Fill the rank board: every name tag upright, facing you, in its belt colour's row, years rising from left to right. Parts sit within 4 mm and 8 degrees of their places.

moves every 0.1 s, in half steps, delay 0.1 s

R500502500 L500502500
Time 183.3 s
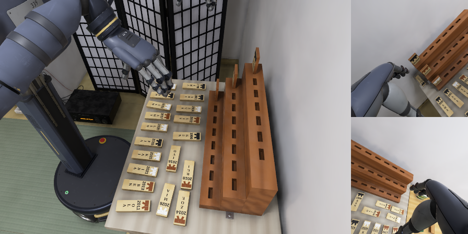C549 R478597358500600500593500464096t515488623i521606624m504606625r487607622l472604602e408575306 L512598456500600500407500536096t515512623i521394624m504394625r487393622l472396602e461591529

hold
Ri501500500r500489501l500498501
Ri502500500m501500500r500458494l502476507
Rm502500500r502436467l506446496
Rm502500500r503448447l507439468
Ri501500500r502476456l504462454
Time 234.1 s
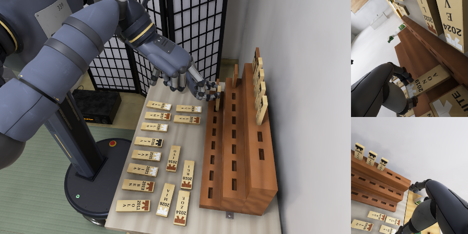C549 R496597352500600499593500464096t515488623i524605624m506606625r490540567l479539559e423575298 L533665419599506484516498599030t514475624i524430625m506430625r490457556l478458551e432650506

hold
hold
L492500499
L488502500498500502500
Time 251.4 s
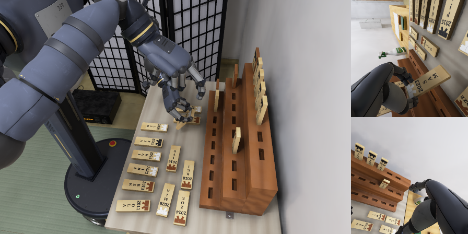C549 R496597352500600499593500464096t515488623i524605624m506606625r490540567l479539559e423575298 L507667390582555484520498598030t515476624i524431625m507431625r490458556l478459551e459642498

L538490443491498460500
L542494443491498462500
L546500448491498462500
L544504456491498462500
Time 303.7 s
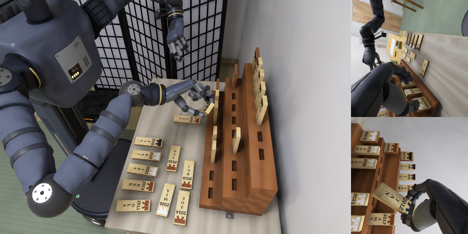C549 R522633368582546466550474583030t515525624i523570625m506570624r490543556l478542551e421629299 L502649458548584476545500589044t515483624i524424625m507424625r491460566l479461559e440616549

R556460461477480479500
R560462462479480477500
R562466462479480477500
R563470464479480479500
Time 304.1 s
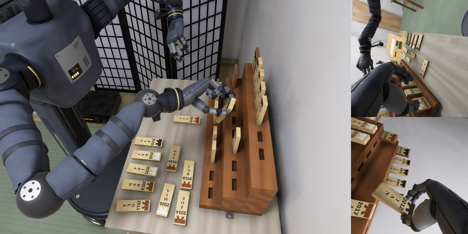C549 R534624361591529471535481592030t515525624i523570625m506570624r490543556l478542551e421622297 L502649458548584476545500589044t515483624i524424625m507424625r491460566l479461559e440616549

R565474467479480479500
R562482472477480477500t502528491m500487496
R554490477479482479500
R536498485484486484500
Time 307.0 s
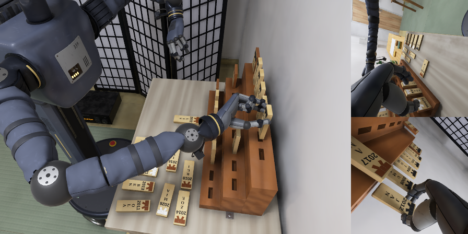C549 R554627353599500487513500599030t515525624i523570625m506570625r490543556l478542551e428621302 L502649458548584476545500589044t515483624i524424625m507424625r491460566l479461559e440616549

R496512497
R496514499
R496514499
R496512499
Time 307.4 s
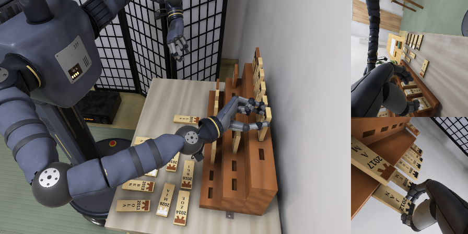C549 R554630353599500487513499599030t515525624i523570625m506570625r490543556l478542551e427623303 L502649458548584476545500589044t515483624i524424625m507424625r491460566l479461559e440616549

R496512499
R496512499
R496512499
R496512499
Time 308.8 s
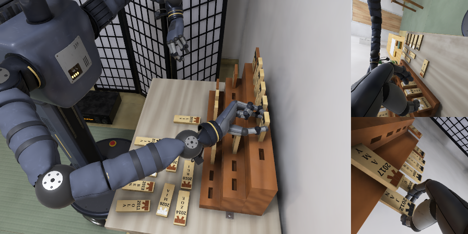C549 R554633353599500487513499599035t514522624i523573625m506573625r490543556l478542551e427626303 L502649458548584476545500589044t515483624i524424625m507424625r491460566l479461559e440616549

R488500502504504503500i500503500r500498504l501498503
R481500504509508507500t501497500m500501500r501497505l501498506
R471500506517514510500r500499506l500499504
R459504506520518515500l500500502
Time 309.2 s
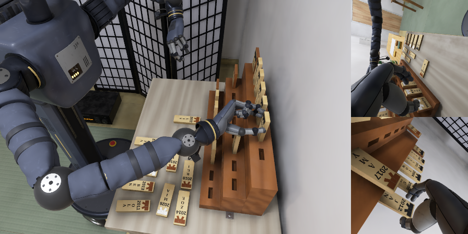C549 R551633353598505482518495598044t515517624i523576625m506577625r490540560l479540555e425630302 L502649458548584476545500589044t515483624i524424625m507424625r491460566l479461559e440616549

R449510505524520517500r500501503l500500502
R445512507526522516500r500500502
R445518507524522515500r500500502
R447520505524522517500l500500501
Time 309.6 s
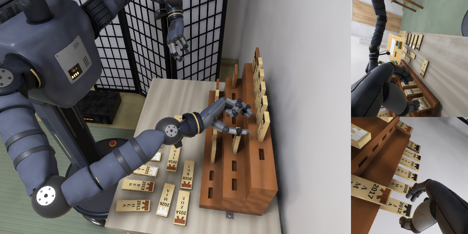C549 R541636355593522470534481592044t515517624i523576625m506576625r490541565l478540558e418642302 L502649458548584476545500589044t515483624i524424625m507424625r491460566l479461559e440616549

R447522503524522517500l501500501
R449524503524522517500
R449526503526522518500e503530521
R451526503524522515500l500499501
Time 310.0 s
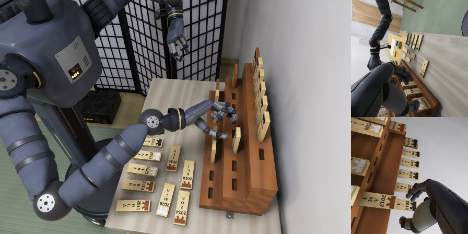C549 R528643355581543461554470578044t515517624i523576625m506576625r490541566l479540559e414650304 L502649458548584476545500589044t515483624i524424625m507424625r491460566l479461559e440616549

R451528501524522515500
R453530502524522517500
R454532500524522517500
R454532500524522517500
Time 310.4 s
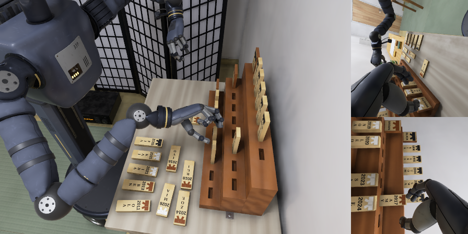C549 R519649356569558458569465564044t515517624i523576625m506576625r490541566l478539559e411656307 L502649458548584476545500589044t515483624i524424625m507424625r491460566l479461559e440616549

R456534500524522517500
R458534500526522518500
R458536498526522518500
R458536498524522517500
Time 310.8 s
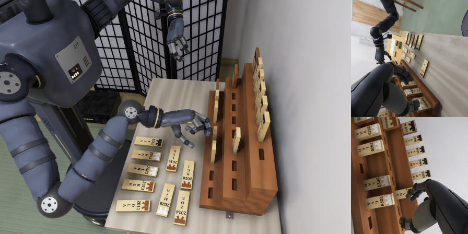C549 R509657356553575461582465544044t515517624i523576625m506576625r490541566l478539559e408662311 L502649458548584476545500589044t515483624i524424625m507424625r491460566l479461559e440616549

R458538498524520517500
R460540497524520517500
R462540497524522517500
R462542497524522517500e505516521
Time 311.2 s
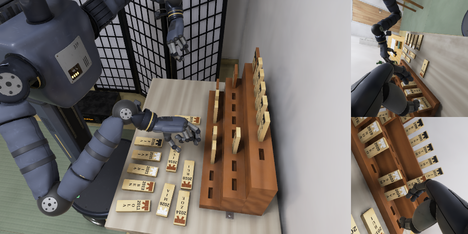C549 R499665356536588468592470524044t515517624i523576625m506576625r490541566l478539559e404667314 L502649458548584476545500589044t515483624i524424625m507424625r491460566l479461559e440616549

R464544497524522517500
R466546495524522517500
R470548496526522518500
R472548496526522518500
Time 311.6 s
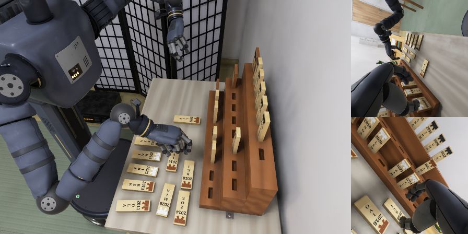C549 R492676356519596481598481503044t515517624i523576625m506576625r490541566l478539559e400672317 L502649458548584476545500589044t515483624i524424625m507424625r491460566l479461559e440616549

R480546495524520517500
R487542494522520517500
R493532495518516513500
R496520497513510510500
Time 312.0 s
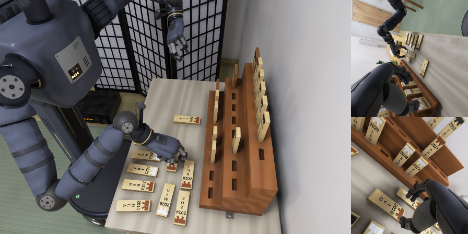C549 R488685356505600497599495486044t515517624i523576625m506576625r490541566l478539559e397675320 L502649458548584476545500589044t515483624i524424625m507424625r491460566l479461559e440616549

R496510497
hold
hold
hold
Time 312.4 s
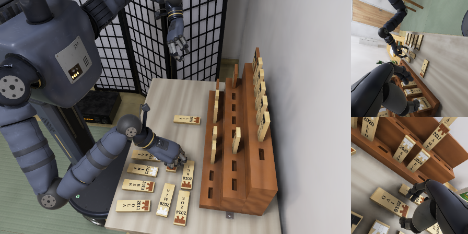C549 R487687356501600501598499483044t515517624i523576625m506576625r490541566l478539559e398675321 L502649458548584476545500589044t515483624i524424625m507424625r491460566l479461559e440616549

hold
R498500498
R500500498
hold
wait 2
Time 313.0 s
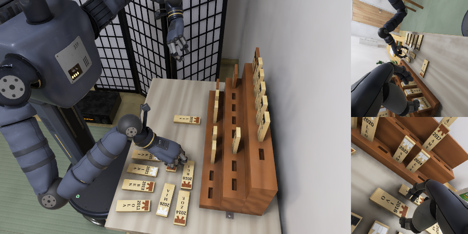C549 R488687356501600501599499483044t515517624i523576625m506576625r490541566l478539559e398675321 L502649458548584476545500589044t515483624i524424625m507424625r491460566l479461559e440616549

R496518497
R496534497500502498500
R496536497
R496530497t500504500i500496500m500496500
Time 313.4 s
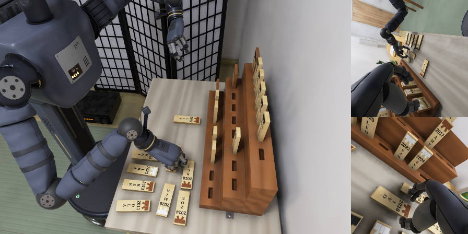C549 R488693355502600501598498482044t515517624i523576625m506576625r490541566l478539559e395677322 L502649458548584476545500589044t515483624i524424625m507424625r491460566l479461559e440616549

R498522498t500512500i500489500m500489500
R498514498t500507500i500497500m500497500
Rt500501500i500499500m500498500
R496506499t501509498i500496499m500496499
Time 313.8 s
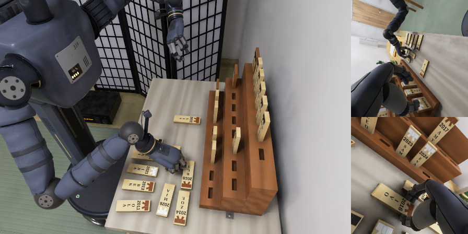C549 R488695355502600501598498482034t515522625i523571625m506571625r490541566l478539559e394677322 L502649458548584476545500589044t515483624i524424625m507424625r491460566l479461559e440616549

Rt502520495i499489498m500489497r500500497l501501498
Rt503531490i498484496m500485495
Rm500485494r500500497l501501497
R496496499496496497500t503531489i498484495m499484494r500500497l501500498
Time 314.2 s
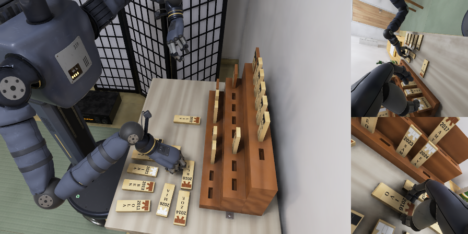C549 R488695355502600501598498482030t515524624i523570625m507570625r490541563l479540557e394677322 L502649458548584476545500589044t515483624i524424625m507424625r491460566l479461559e440616549

R496488499491492495500l500500498
R498474502485486490500r500500497l500500498
R499464504480482485500
R503456506476480483500r500501497l500501498
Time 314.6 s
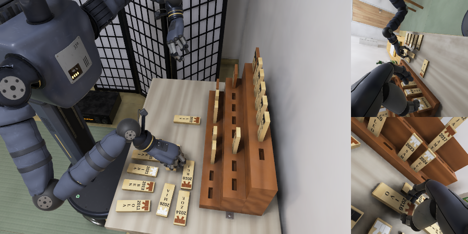C549 R488688356512599488599488495030t515524624i523569625m506569625r490541560l479540554e394676319 L502649458548584476545500589044t515483624i524424625m507424625r491460566l479461559e440616549

R507452507476478483500
R511450510476478483500r500501497l500501498
R513452510476478483500
R513454510476478483500
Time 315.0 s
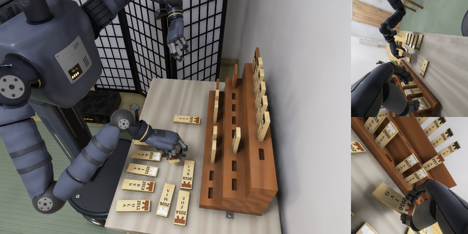C549 R492678358526593475596477512030t515524624i523569625m506569625r490542557l478541552e398672316 L502649458548584476545500589044t515483624i524424625m507424625r491460566l479461559e440616549

R514454512476478483500t502530489r500501499l500501499
R518456513476478483500
R520458513476478483500e539476495
R523458511476478483500e539476495
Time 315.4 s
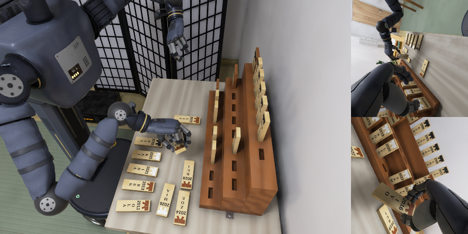C549 R497667360543583464589469534030t515524624i523569625m506569625r490542556l478542551e402668313 L502649458548584476545500589044t515483624i524424625m507424625r491460566l479461559e440616549

R525460511476478481500e537480497
R524462513476478481500
R527462512476480483500
R529464512476480483500
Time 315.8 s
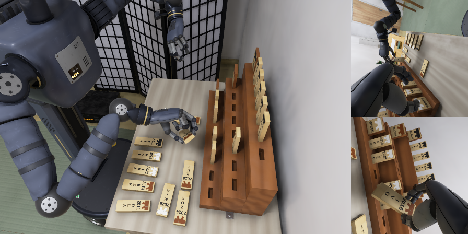C549 R504658363560568458577465554030t515524624i523569625m506569625r490542556l478542551e407663311 L502649458548584476545500589044t515483624i524424625m507424625r491460566l479461559e440616549

R531466512476478483500
R533468511476478483500
R533470511476478483500
R535474511476478483500
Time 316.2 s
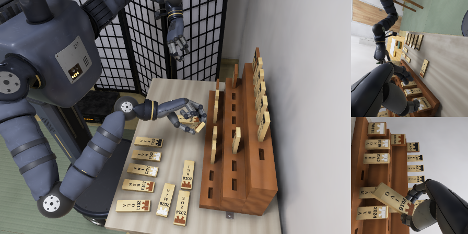C549 R512649366575551458562468572030t515524624i523569625m506569625r490542556l478542551e411658309 L502649458548584476545500589044t515483624i524424625m507424625r491460566l479461559e440616549

R539476511476478483500
R541478512476478483500
R543482510476478483500
R545488508476476483500
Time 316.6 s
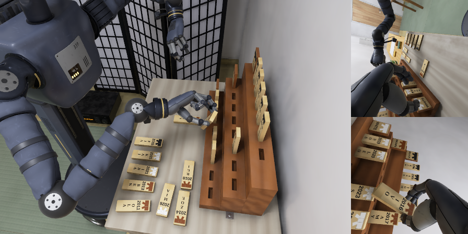C549 R523644369587532463545476586030t515524624i523569625m506569625r490542556l478542551e415652307 L502649458548584476545500589044t515483624i524424625m507424625r491460566l479461559e440616549

R546494506476476483500
R546502502476478483500
R548510501476478483500
R543518496476478483500
